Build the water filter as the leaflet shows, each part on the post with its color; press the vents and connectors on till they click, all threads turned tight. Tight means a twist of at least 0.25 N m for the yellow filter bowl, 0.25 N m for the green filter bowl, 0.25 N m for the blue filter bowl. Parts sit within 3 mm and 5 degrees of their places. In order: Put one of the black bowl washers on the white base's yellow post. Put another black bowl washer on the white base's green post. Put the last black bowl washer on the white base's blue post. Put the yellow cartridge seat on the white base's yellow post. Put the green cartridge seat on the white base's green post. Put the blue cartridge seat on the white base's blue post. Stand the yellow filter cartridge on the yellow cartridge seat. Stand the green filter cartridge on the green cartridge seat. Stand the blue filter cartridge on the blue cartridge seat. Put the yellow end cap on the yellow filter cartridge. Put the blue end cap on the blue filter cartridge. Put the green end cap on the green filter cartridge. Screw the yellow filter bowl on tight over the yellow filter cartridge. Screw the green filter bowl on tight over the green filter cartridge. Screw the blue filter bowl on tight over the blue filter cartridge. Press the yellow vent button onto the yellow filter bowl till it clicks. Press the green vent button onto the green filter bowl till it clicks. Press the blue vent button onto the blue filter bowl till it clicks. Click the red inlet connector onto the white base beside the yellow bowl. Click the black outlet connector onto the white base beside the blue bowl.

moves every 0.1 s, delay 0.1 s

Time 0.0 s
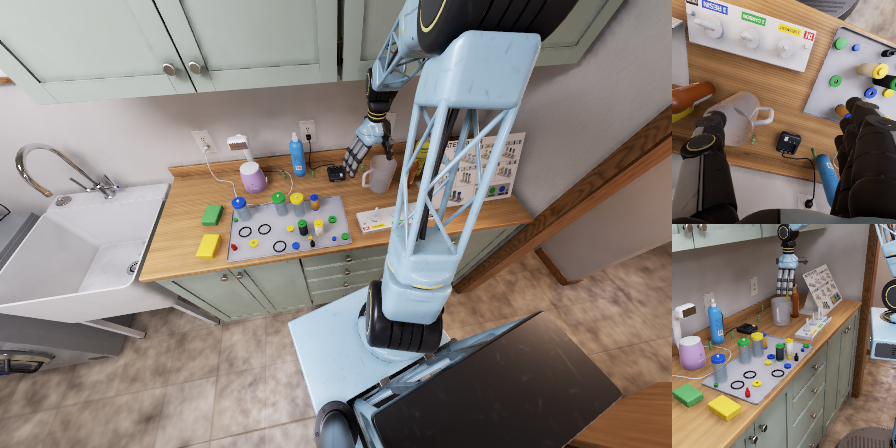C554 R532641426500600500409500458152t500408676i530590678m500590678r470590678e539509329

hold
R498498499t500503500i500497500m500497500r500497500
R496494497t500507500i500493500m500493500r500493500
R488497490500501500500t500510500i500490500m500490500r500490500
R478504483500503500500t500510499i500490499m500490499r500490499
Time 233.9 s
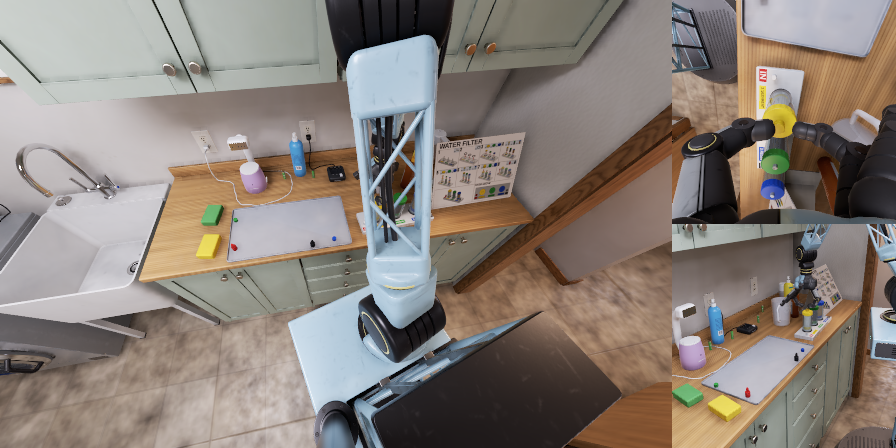C554 R537665403500600500468500595020t500477658i530624657m500521660r470624658e513511328

R435507500500469500500e484502497
R434509500500466501500r500502498e484504500
R434510500500464501500
R434511499499461500500
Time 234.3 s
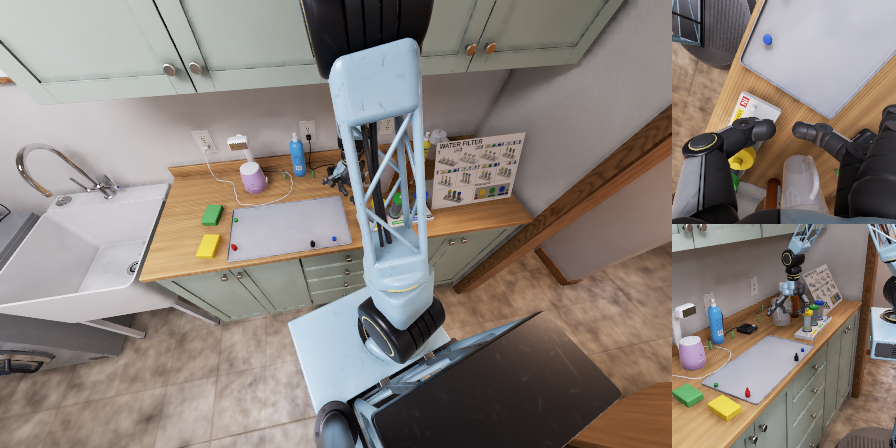C554 R509667403500600500431500572020t500478658i530624657m500521660r470623658e505512326

R434510499500459501500
R434511500500459501500
R434511500500458501500
R434512499500457501500
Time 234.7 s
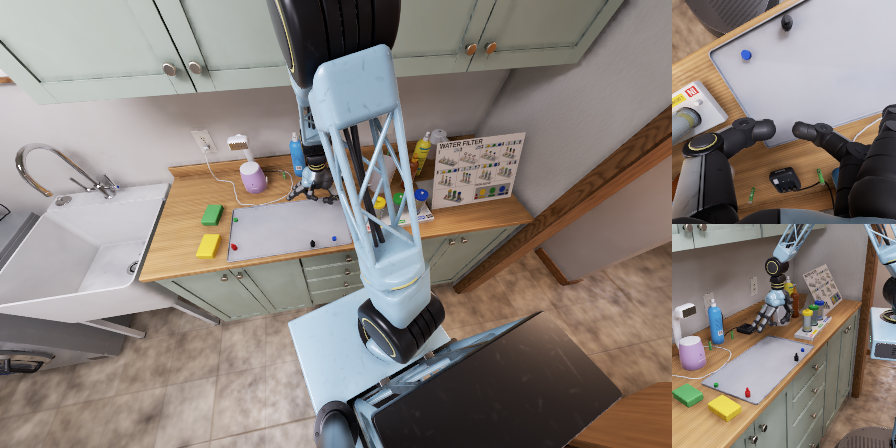C554 R480672403501600500402501519020t500478658i530624657m500521660r470623659e498516329

R434511500500456501500e480514513
R434510500500457501500e479516514
R434511499500457501500e480518516
R435511500500458501500e480519517
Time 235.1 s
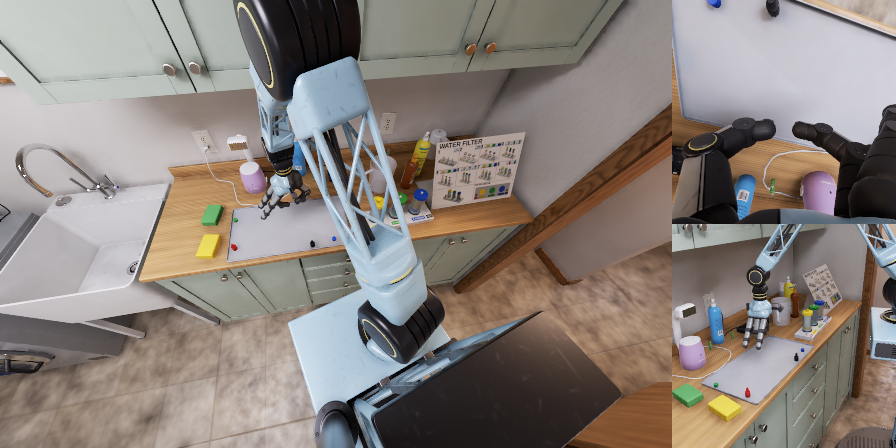C554 R451677402501600500411501454020t500478658i530624657m500521660r470623659e489522335

R435510500500460501500e479521517
R434510500500461501500e478523517
R434510500500463501500e476526516
R434511500500466501500
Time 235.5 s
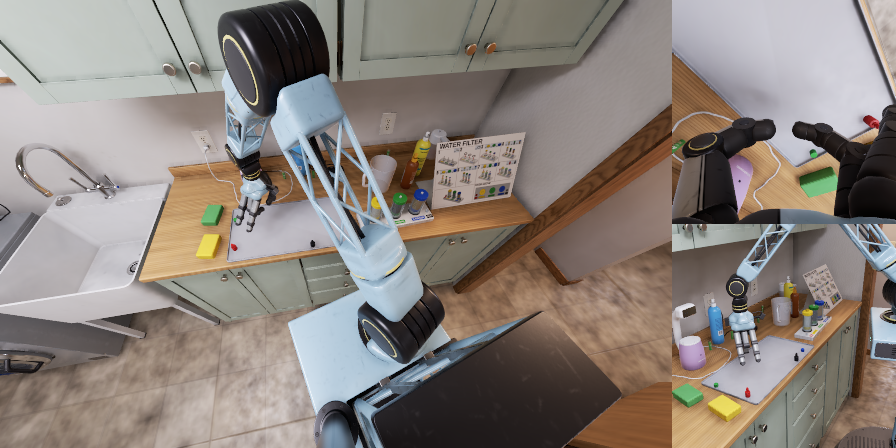C554 R422681401501600500456500410020t500478658i530624657m500521660r470623659e479532342

R435514499500468501500
R441518499500472501500
R450521500501478501500
R468521500501487501500
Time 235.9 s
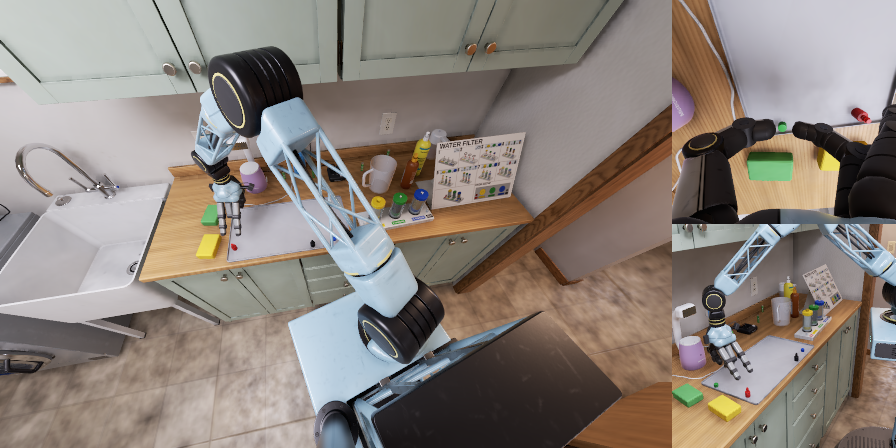C554 R394687401501600499503499400020t500478658i530624657m500521660r470623659e467546349

R486520500
R497512500
R500503500500500501500
R501499500500500501500
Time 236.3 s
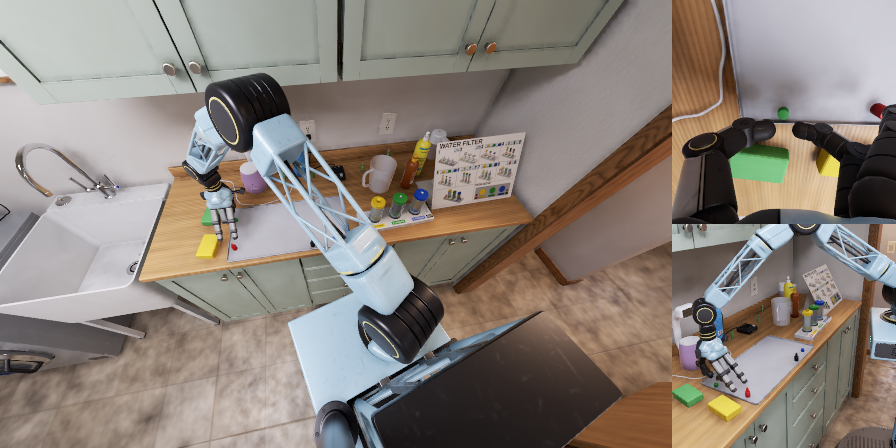C554 R385695401501600500515500401020t500478658i530624657m500521660r470623659e460554352

hold
R501502500
R501510499
R501518499e493508501
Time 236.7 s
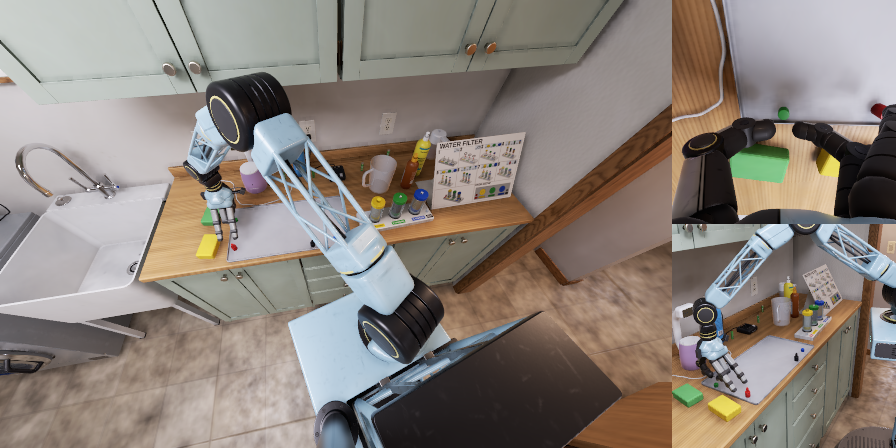C554 R385695401500600500515500401020t500478658i530624657m500521660r470623659e461554352

R501518500
R500512500
R501506501
R501502500
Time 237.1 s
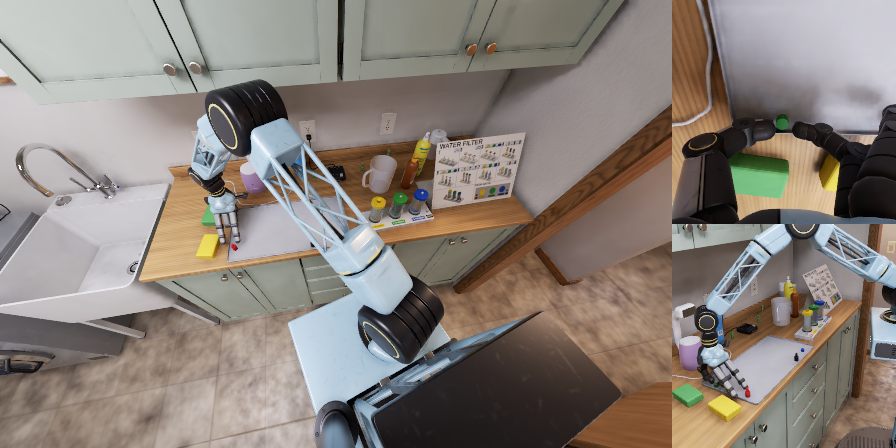C554 R385702401500600500515500401020t500478658i530624657m500521660r470623659e459558353

hold
hold
Rt500502500m500498500r500502498
Rt500505500m500495500
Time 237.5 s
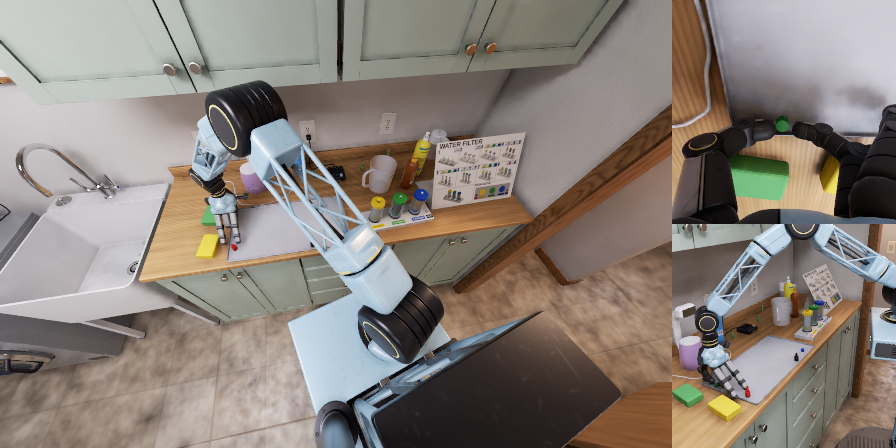C554 R385703401500600500515500401020t500478658i530624657m500521660r470623659e458558353

hold
Rt500504500m500495500
Rt500503500m500495500
Rt500499499m500498499
R500500500t500501498i500497503m500495497r500501499
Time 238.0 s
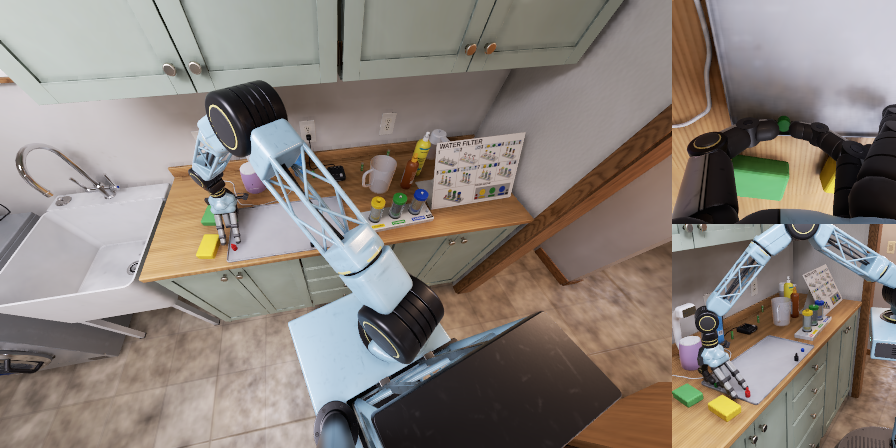C554 R385703401500600500515500401011t500482658i530624657m500516661r470622659e458558353

Ri500493506r500498501
Rt500503499m500495498r500497503
Rt500504498i500495504r500497503
R500499500t500505498i500494505m500494498r500498502
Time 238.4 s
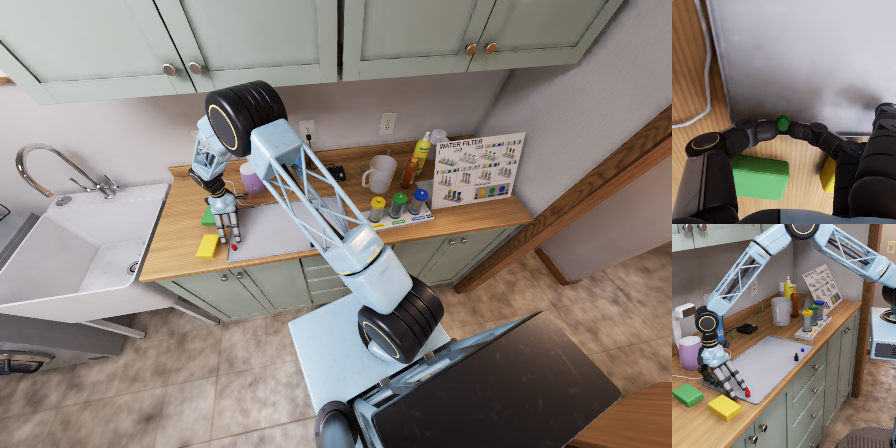C554 R385703401500600500515500401010t500481658i530618663m500515660r470618663e458558353

R500498500i500492505m500493497r500496503
R501496500t500506497i500493505m500492496r500496503
R504490500i500495503m500491495r500496503
R509485501500502500500t500507497i500492505m500490495r500495503
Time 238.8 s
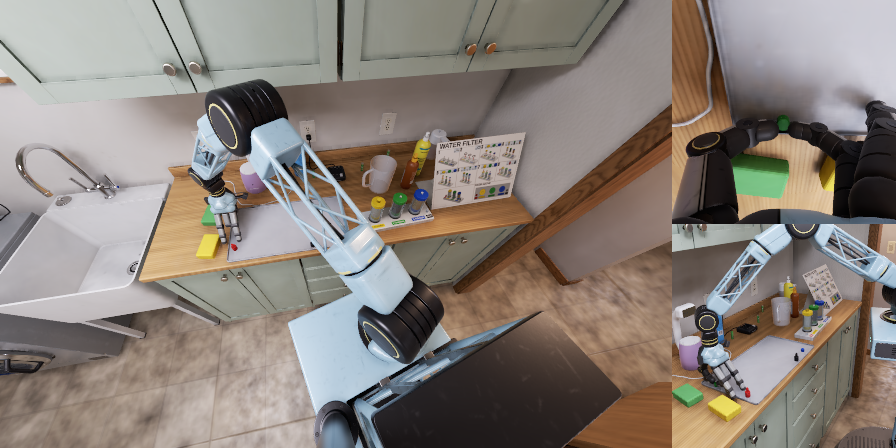C554 R386702401500600500515500401010t500481658i530610668m500515660r470614666e459557353

R525480503500509500500
R543477504500516500500i500492504r500496502
R556476505500521500500i500495503r500493504
R561478505499525500500i500495502r500492505e529466488
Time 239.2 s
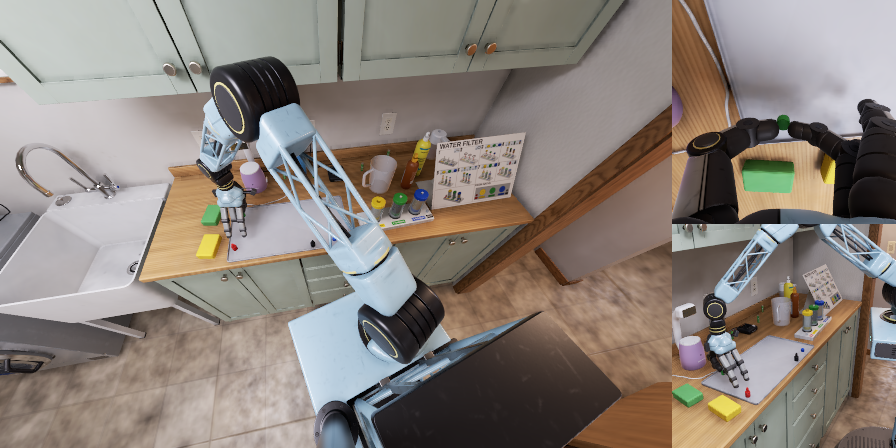C554 R399693402500600501498501400010t500482658i530602673m500515660r470608670e466548351

R562480505499527500500i500495502r500492504
R563481505500529499500
R564482506500532499500i500497501r500497501
R564483506499533499500i500498501r500496502
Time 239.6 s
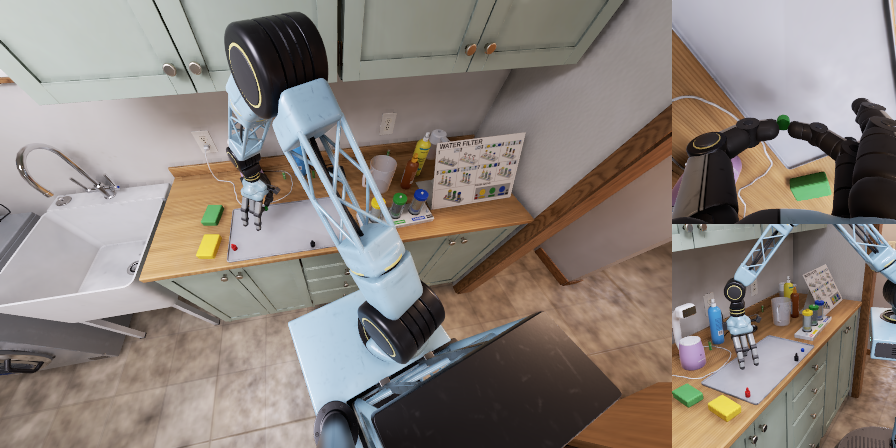C554 R427684405499600501457500410010t500482658i530596675m500515660r470599674e479534345

R564483505499534499500
R564483505500535499500e522481484
R564484504500536499500e520483484
R564485503499537500500e520484486
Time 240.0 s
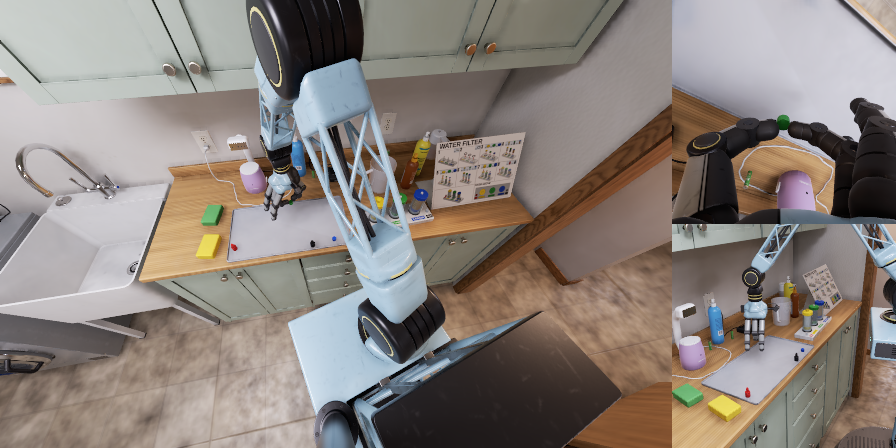C554 R455677407499600501417500445010t500482658i530595676m500515660r470596676e491523339

R565485504499537500500
R565486503500537499500
R564487502500537499500
R564487501499536499500
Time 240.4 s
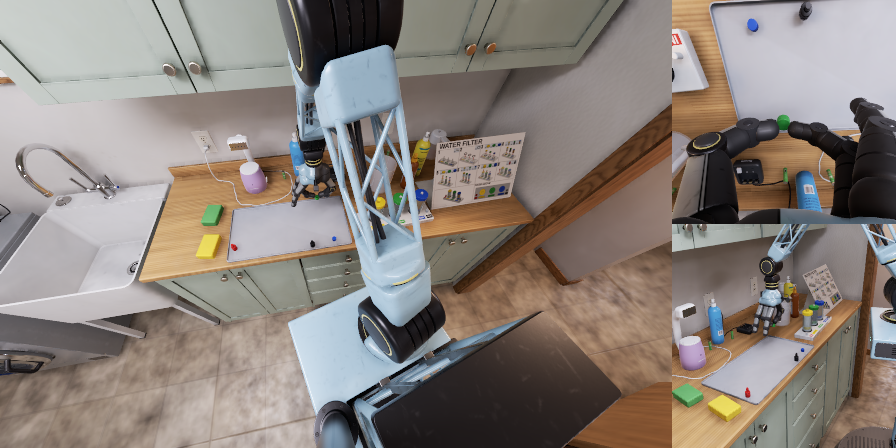C554 R483671409499600501400499499010t500482658i530595676m500515660r470595676e501517334

R565487502499536499500
R565488501500535499500
R565488500500534499500e513495494
R565489499499533499500e511497497
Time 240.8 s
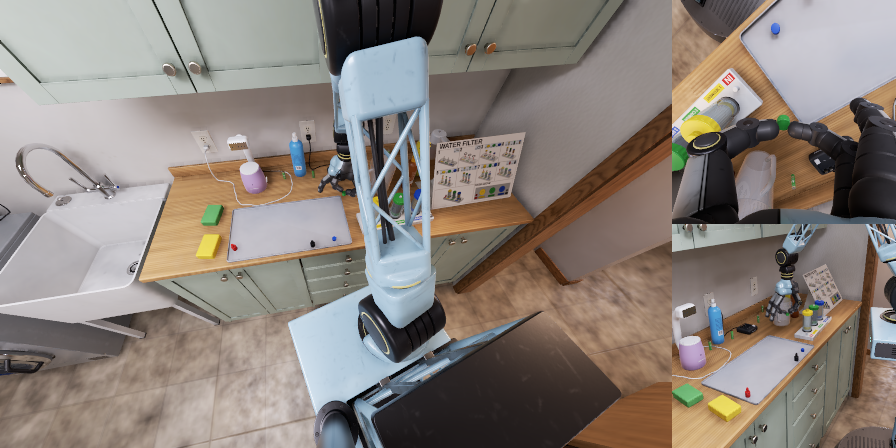C554 R512665410499600501414499551010t500482658i530595676m500515660r470595676e509513330

R565490499499531499500e512498500
R566491499500530499500
R566493499500528499500
R565495499500525499500
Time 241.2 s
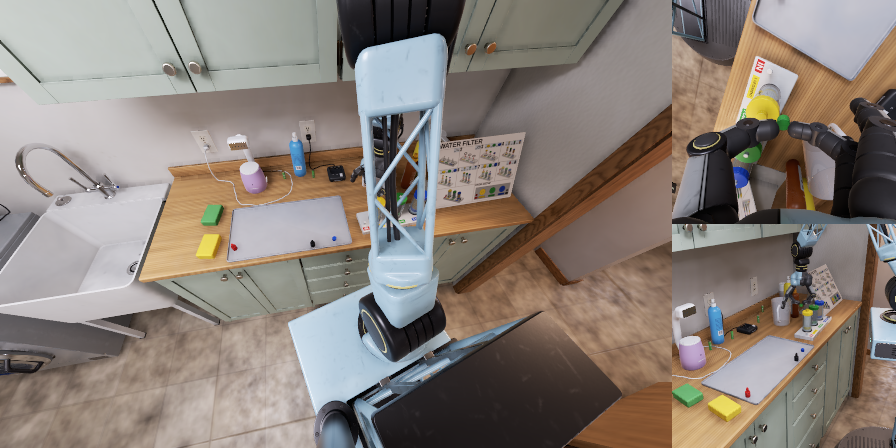C554 R541661409499600500448499585010t500482658i530595676m500515660r470595676e516511330

R559499500500521499500
R550504499500517499500
R531510499500509499500
R514514500500503499500
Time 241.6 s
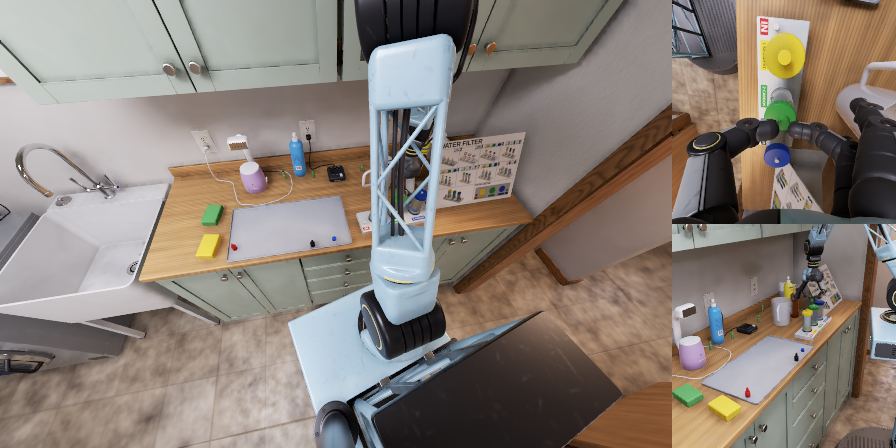C554 R564661409499600500475500597010t500482658i530595676m500515660r470595676e522513335

R503510501
hold
R500500499
hold
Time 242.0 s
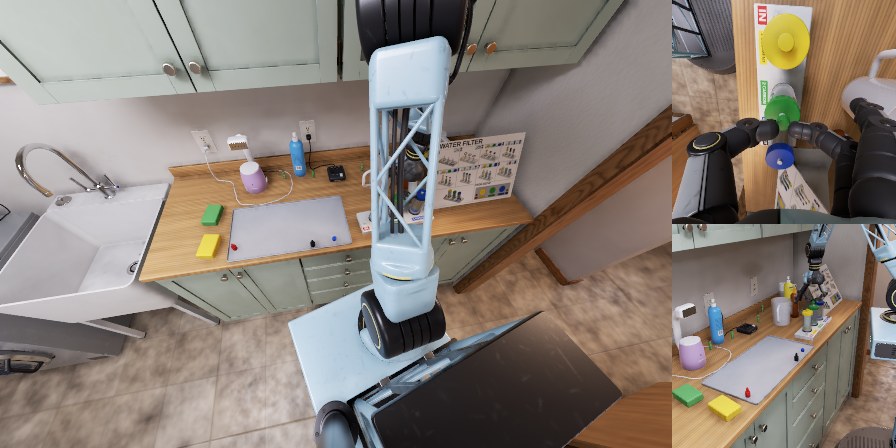C554 R566665409500600500476500597010t500482658i530595676m500515660r470595676e523515339

R500501500
R501504500
R503508499e498504508
R502509500
